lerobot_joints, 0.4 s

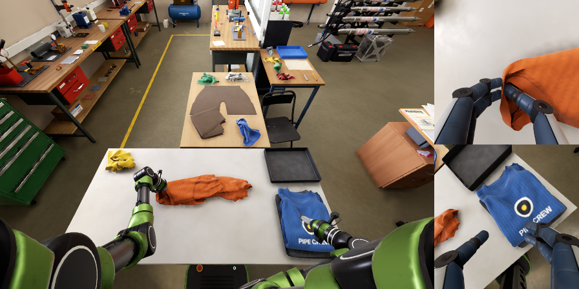R joints 71 -25 126 53 -106 62, 280 -408 263, 38 -15 -91, -60 -80 -11, 60, tips 0 -39 145, 12 38 146, -12 38 146. L joints 19 12 63 23 -78 62, 521 362 66, 12 30 -94, 0 -95 -31, 0, tips 0 3 144, 12 -14 145, -12 -13 146. Torso joints 843. Base. Head 0 52. Camera 108 0 1042, 62 0 -79, 0 -100 0
{"right_j1.pos": 71.1, "right_j2.pos": -24.6, "right_j3.pos": 126.1, "right_j4.pos": 52.7, "right_j5.pos": -106.0, "right_j6.pos": 61.8, "right_grip.pos": 47, "right_thumb_x.pos": 0.0, "right_thumb_y.pos": -39.0, "right_thumb_z.pos": 145.5, "right_index_x.pos": 11.5, "right_index_y.pos": 37.9, "right_index_z.pos": 146.2, "right_middle_x.pos": -11.5, "right_middle_y.pos": 37.8, "right_middle_z.pos": 146.3, "left_j1.pos": 18.8, "left_j2.pos": 12.1, "left_j3.pos": 62.6, "left_j4.pos": 23.5, "left_j5.pos": -77.8, "left_j6.pos": 62.0, "left_grip.pos": 0, "left_thumb_x.pos": 0.0, "left_thumb_y.pos": 3.2, "left_thumb_z.pos": 144.3, "left_index_x.pos": 11.5, "left_index_y.pos": -14.3, "left_index_z.pos": 145.5, "left_middle_x.pos": -11.5, "left_middle_y.pos": -12.6, "left_middle_z.pos": 146.3, "t1.pos": 842.6, "forward.pos": 0.0, "left.pos": 0.0, "turn_left.pos": 0.0, "pan.pos": 0.1, "tilt.pos": 51.7}

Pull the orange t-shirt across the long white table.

{"right_j1.pos": 71.2, "right_j2.pos": -24.6, "right_j3.pos": 126.1, "right_j4.pos": 52.7, "right_j5.pos": -106.1, "right_j6.pos": 61.7, "right_grip.pos": 48, "right_thumb_x.pos": 0.0, "right_thumb_y.pos": -38.9, "right_thumb_z.pos": 145.5, "right_index_x.pos": 11.5, "right_index_y.pos": 38.9, "right_index_z.pos": 146.2, "right_middle_x.pos": -11.5, "right_middle_y.pos": 38.5, "right_middle_z.pos": 146.1, "left_j1.pos": 24.2, "left_j2.pos": 17.8, "left_j3.pos": 52.0, "left_j4.pos": 20.6, "left_j5.pos": -75.3, "left_j6.pos": 56.9, "left_grip.pos": 0, "left_thumb_x.pos": 0.0, "left_thumb_y.pos": -24.7, "left_thumb_z.pos": 124.6, "left_index_x.pos": 11.5, "left_index_y.pos": 6.8, "left_index_z.pos": 136.1, "left_middle_x.pos": -11.5, "left_middle_y.pos": 12.6, "left_middle_z.pos": 134.1, "t1.pos": 842.6, "forward.pos": 0.0, "left.pos": -0.1, "turn_left.pos": 0.0, "pan.pos": 0.0, "tilt.pos": 51.7}
